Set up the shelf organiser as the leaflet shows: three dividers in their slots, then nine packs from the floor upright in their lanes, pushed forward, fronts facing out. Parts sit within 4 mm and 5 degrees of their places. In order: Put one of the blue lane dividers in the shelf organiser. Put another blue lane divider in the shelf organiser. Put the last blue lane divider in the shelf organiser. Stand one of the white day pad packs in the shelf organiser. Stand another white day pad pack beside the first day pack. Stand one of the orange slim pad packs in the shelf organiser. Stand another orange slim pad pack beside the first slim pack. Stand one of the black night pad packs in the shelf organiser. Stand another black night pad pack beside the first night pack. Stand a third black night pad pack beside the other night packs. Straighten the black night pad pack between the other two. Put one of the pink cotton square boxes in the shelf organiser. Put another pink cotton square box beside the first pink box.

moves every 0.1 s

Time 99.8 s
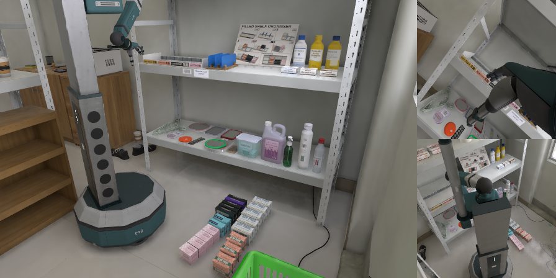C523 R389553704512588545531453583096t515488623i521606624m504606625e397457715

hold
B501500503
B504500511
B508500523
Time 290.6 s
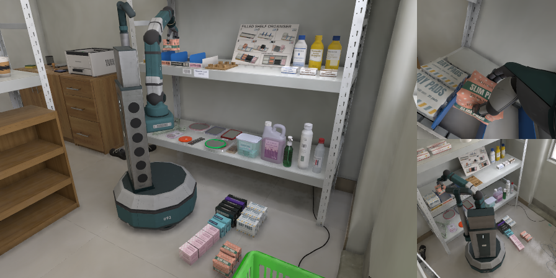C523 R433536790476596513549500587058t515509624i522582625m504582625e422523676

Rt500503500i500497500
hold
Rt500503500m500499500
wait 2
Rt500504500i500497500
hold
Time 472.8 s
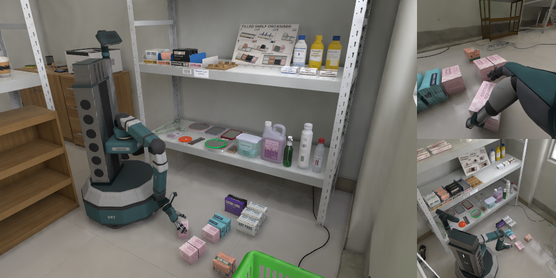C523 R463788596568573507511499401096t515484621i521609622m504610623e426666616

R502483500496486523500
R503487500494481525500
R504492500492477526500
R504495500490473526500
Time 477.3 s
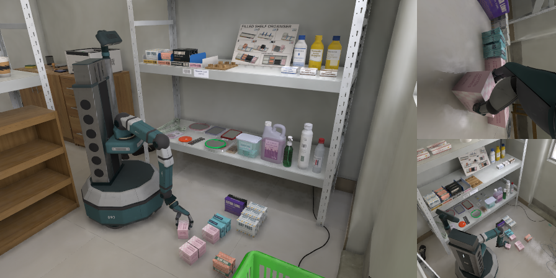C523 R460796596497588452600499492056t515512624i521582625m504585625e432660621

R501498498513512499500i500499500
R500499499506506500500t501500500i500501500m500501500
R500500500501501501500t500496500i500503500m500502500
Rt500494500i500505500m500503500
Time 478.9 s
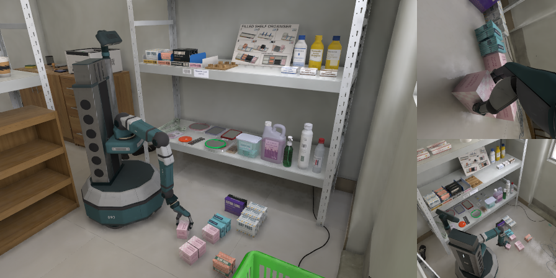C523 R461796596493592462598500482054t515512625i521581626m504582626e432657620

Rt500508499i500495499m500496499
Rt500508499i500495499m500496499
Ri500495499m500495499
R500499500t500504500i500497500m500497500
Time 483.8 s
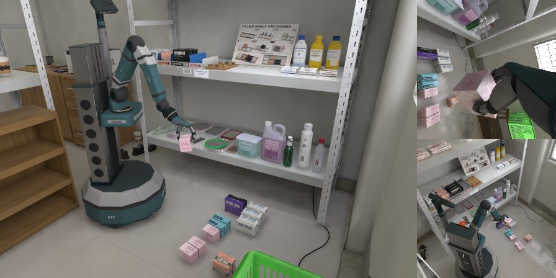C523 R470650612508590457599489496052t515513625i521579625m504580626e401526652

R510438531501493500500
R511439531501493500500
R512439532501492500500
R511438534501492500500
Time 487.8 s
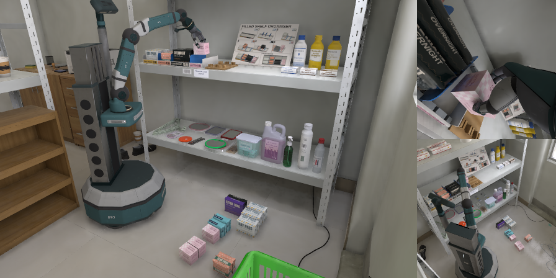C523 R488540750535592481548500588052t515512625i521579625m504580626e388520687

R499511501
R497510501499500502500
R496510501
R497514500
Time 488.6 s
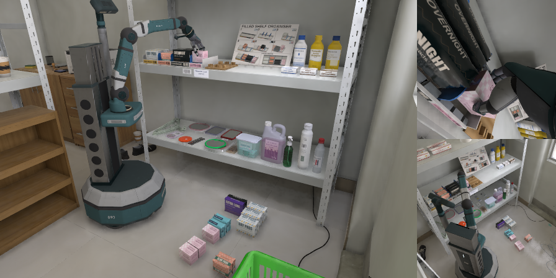C523 R486554749533592479548503588052t515512625i521579625m504580626e386519686

R496516493
R496512494
R497509495
R498506497
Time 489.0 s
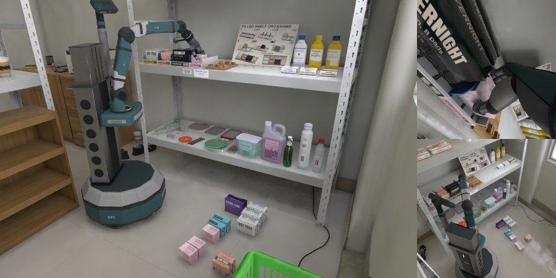C523 R485559747533592479548503588052t515512625i521579625m504580626e383518683

R499504499500500500500
Rt499500500i500502500m500501500
Rt500496500i500506500m500505500
Rt500493500i500508500m500508500
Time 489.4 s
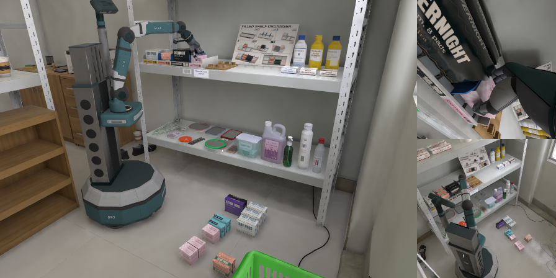C523 R484559747533592479548503588057t515511625i521583625m504583626e382518683

Ri500507500
hold
hold
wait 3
R500497500t500495500i500505500m500505500
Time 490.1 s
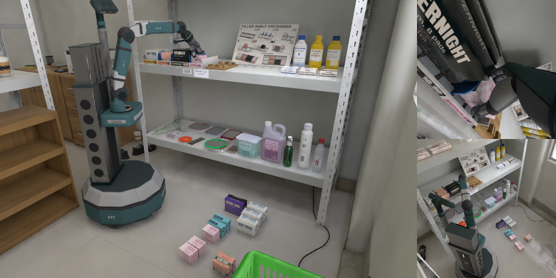C523 R484559747533592479548503588067t515505625i521588625m504588626e382518683

R499492500
R498485501500499500500
R497479502
R497473502
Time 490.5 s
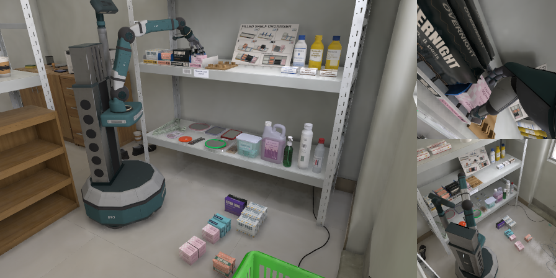C523 R483552748533592479547503588077t515501625i521593625m504593626e383518684

R498471501
R499476500
R500483500
R500491500
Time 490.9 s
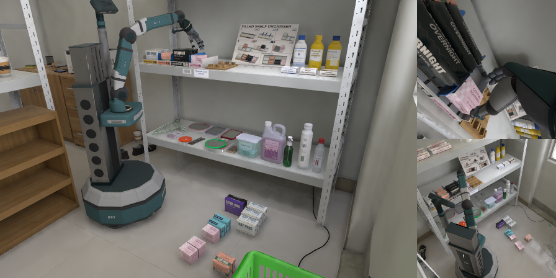C523 R483543748533592479547503588077t515501625i521593625m504593626e384519685

hold
hold
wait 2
R502499491500501499500t500488499i500509500m500512500
R505498480500504499500t500484497i500517497m500517498
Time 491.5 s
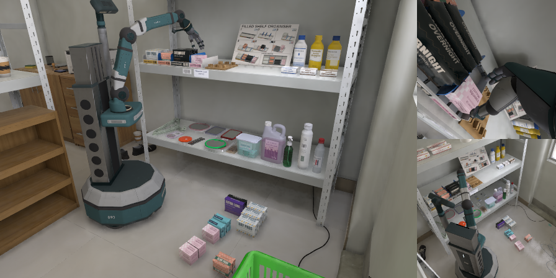C523 R483543747534592479548503588081t515498625i521595626m504595626e384519684

R508496463501508499500
R511496448501511499500t500493497i500508497
R512495435502514498500
R512495429503517497500
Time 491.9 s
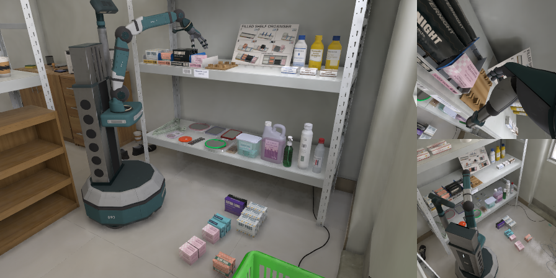C523 R487541727532592476561500579096t515485621i521609622m504610624e379517678

R509497426504518496500
R505500426504518495500
R501508427504518494500
R498517430504518494500
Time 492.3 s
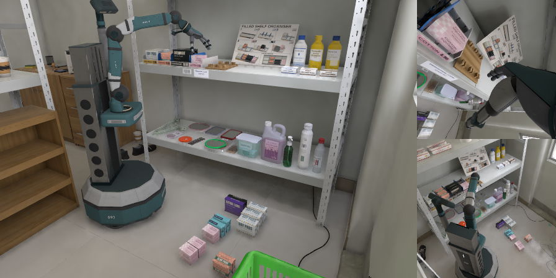C523 R490542697531591474579490560096t515484621i521609622m504610624e368516672

R496530435504517493500
R494540440504517493500
R492550446504516494500
R492556451504515495500
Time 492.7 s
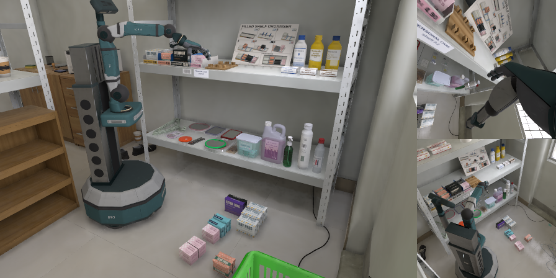C523 R487558673533590473590478538096t515484621i521609622m504610624e357516672

R492560455505514497500
R492561458505514498500
R492563460505514499500
R492564461506514499500
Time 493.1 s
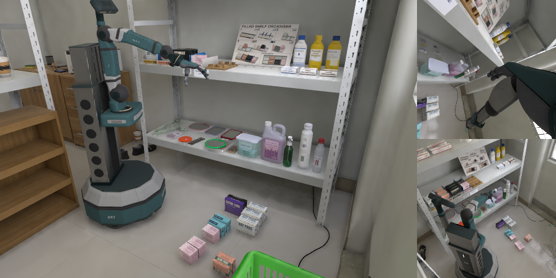C523 R484584656531591474595473517096t515484621i521609622m504610624e358516673

R492565462506514499500
R492566463506513499500
R492566465506513499500
R492566465506513498500
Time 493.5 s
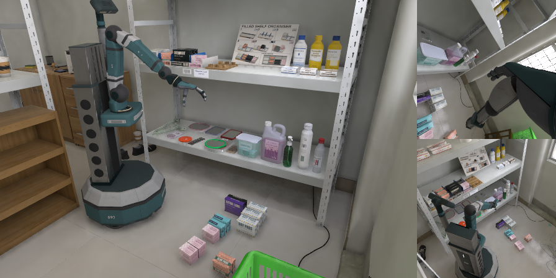C523 R481611642527593477596471495096t515484621i521609622m504610624e371516670

R492566465506513498500
R493567466506513498500
R495567466505512498500
R496568466505512497500
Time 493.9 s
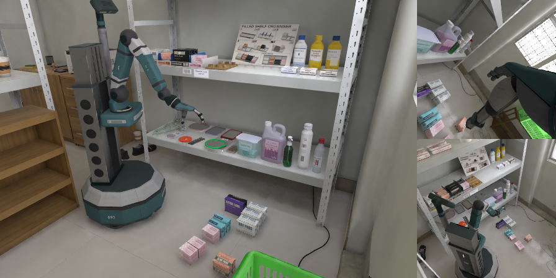C523 R479639628526594480592469475096t515484621i521609622m504610624e395522659

R497568467505512497500
R499568468505511498500
R501568468506510500500
R504568468507510501500
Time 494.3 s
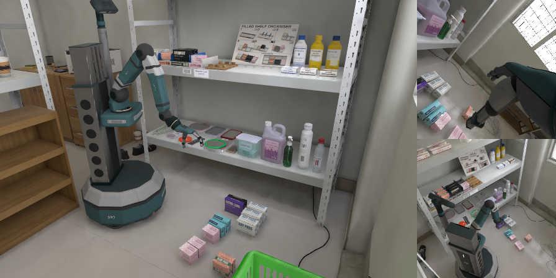C523 R479668615525595484586470458096t515484621i521609622m504610624e418541643

R507567469507509503500
R510567470508508505500
R514567471508507506500
R518566473508506506500
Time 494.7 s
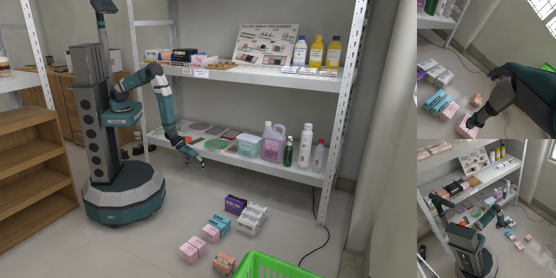C523 R483696603517598493581482445096t515484621i521609622m504610624e430564631

R522566474507505506500
R525565476506504505500
R528565477505503504500
R529563478504503503500
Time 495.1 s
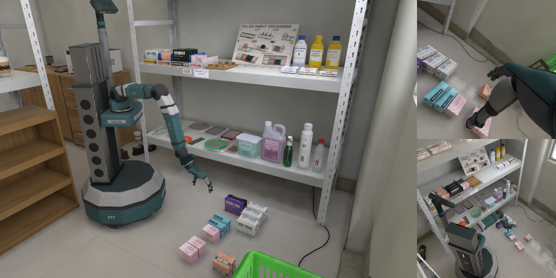C523 R493724593509600502579494439096t515484621i521609622m504610624e436592625

R528559480503502502500
R526553483502501502500
R519539488
R512524492
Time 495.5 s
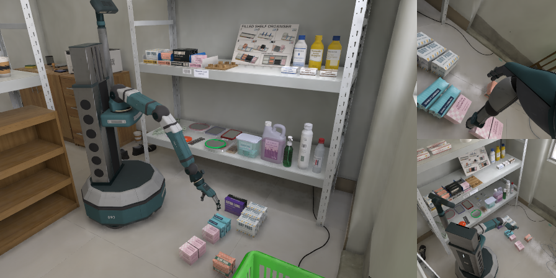C523 R504746586505600506578500437096t515484621i521609622m504610624e434621626

R506512496
R502505499500500499500
hold
R500500500
R500500500500500500500
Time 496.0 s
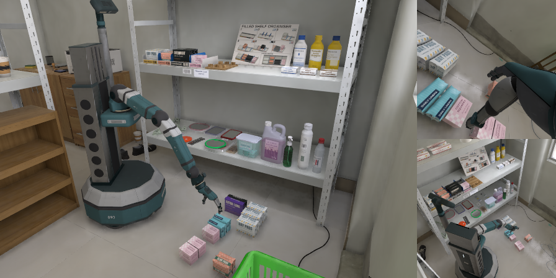C523 R505749585506600506577499437096t515484621i521609622m504610624e432627627

hold
hold
R498501501
R497502502
R496502502
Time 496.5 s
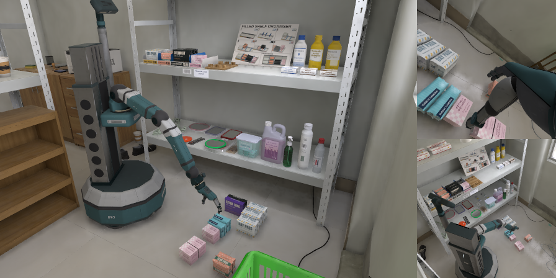C523 R505749586506600506577499437096t515484621i521609622m504610624e432627627

R496502502500500501500
hold
hold
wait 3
R500501500e501501499
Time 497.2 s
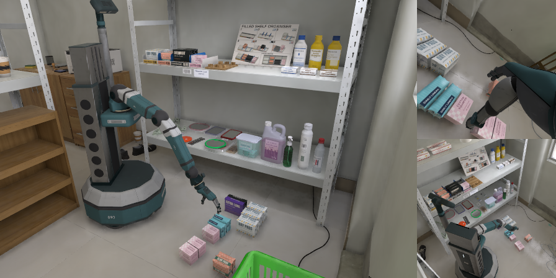C523 R504750586505600506578500437096t515484621i521609622m504610624e433627627

R500505500e501505499
R500511500e500510500
R500516500e500516500
R500521500e499522500
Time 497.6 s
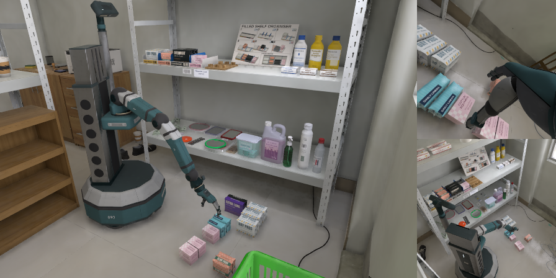C523 R504755586505600506578500437096t515484621i521609622m504610624e433631627

R500526500e498528501
R500525500e498527501
R500521500e500521500
R500520500e500520500
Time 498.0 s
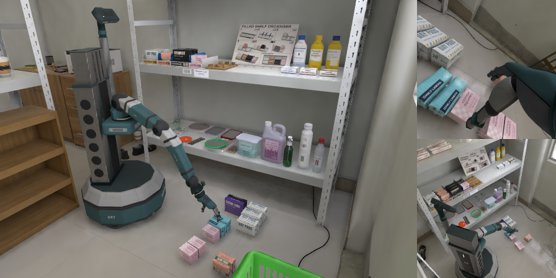C523 R504765586505600506578500437096t515484621i521609622m504610624e432642627

R500520500e500520500
R500519500e500519500
R501517500e501517500
R500519500e500519500
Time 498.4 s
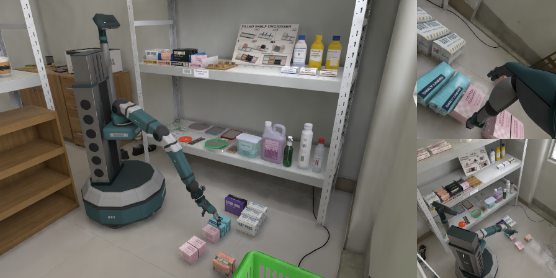C523 R504774586505600506578500437096t515484621i521609622m504610624e432650627

R500520500e500520500
R500520500e500520500
R500520500e500520500
R500520500e500520500
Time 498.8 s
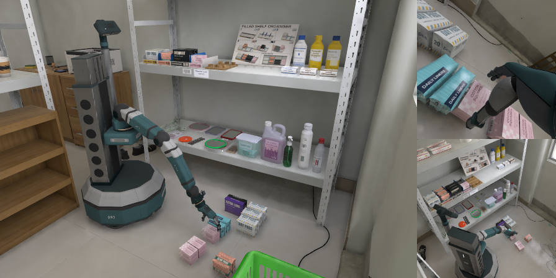C523 R504783586505600506578500437096t515484621i521609622m504610624e432659627

R500520500e500519500
R500521500e500521500
R500521500e500521500
R500521500e500520500
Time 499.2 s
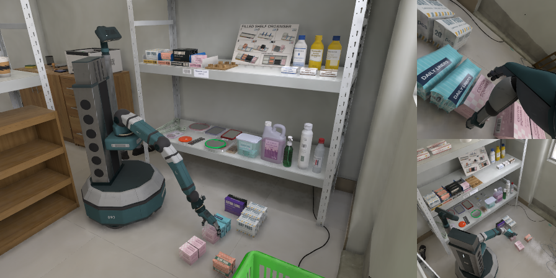C523 R504791586505600506578500437096t515484621i521609622m504610624e432668627

R500518500e501518499
R500515500e502513499
R500509500e502508499
hold
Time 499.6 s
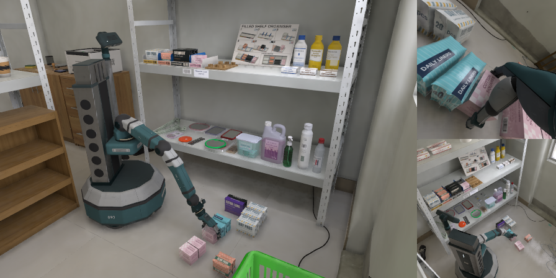C523 R504797586505600506578500437096t515484621i521609622m504610624e433674627

hold
R500501500
hold
hold
Rt500506503i500493503m500493502
